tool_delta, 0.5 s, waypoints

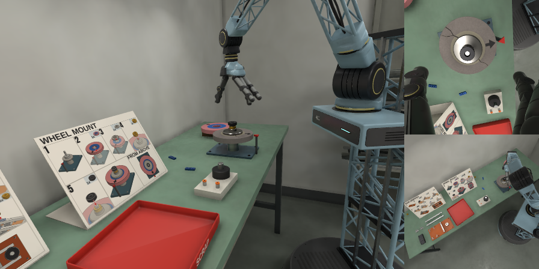R 136 171 1187, 1 100 0, 74 -1 -67, 152, tips 0 -92 176, 30 123 158, 0 89 178, -30 123 158. Camera 439, -2 27 96, 100 6 0

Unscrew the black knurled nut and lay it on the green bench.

R500500529500499501471t500517499i500502499m500480499r500502499
